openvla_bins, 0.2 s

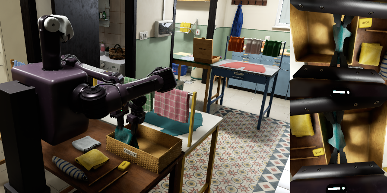R -63 200 1455, -14 90 42, 61 -25 75, 7. L -139 177 1509, 8 96 26, -61 25 -75, 7. Base. Camera 839, 3 -94 -34

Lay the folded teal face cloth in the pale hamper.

123 135 125 128 128 128 12 123 135 126 128 128 128 12 128 128 128
